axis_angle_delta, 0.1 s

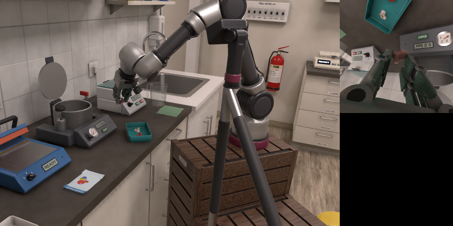R 462 455 194, 60 4 -80, -14 99 -6, 26. Camera -738 754 598, 85 -38 -36, -39 -92 5

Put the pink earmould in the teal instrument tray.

position: -2.9 -4.6 -3.6; rotation: -0.07 -0.40 -0.91 9.1; gripper: 0.1
